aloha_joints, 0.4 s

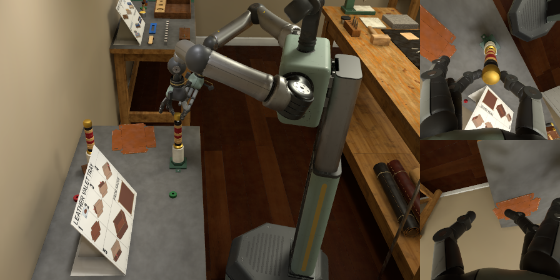R joints 101 55 -119 109 -52 -18 44, 587 -288 184, 41 4 -91, -9 100 0, 53, tips 0 -36 145, 23 103 129, 0 35 146, -23 101 131. L joints 112 8 -115 87 -69 23 143, 550 17 275, 0 1 -100, -90 43 1, 28, tips 0 26 144, 23 -78 145, 0 -20 146, -23 -78 145. Torso joints 812. Base. Camera 114 1545 1291, 15 -80 -59, -98 -21 4
[1.951, 0.131, -2.015, 1.519, -1.207, 0.393, 2.497, 0.22, 0.000, 0.026, 0.144, 0.023, -0.078, 0.145, 0.000, -0.020, 0.146, -0.023, -0.078, 0.145, 1.764, 0.956, -2.084, 1.908, -0.901, -0.322, 0.776, 0.42, 0.000, -0.036, 0.145, 0.023, 0.103, 0.129, 0.000, 0.035, 0.146, -0.023, 0.101, 0.131, 0.812, 0.000, 0.000, 0.000]

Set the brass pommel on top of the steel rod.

[1.945, 0.130, -2.017, 1.517, -1.205, 0.388, 2.498, 0.11, 0.000, 0.002, 0.134, 0.023, -0.078, 0.145, 0.000, 0.015, 0.128, -0.023, -0.079, 0.145, 1.764, 0.956, -2.084, 1.908, -0.901, -0.322, 0.776, 0.43, 0.000, -0.036, 0.145, 0.023, 0.103, 0.129, 0.000, 0.035, 0.146, -0.023, 0.104, 0.129, 0.812, 0.000, 0.000, 0.000]
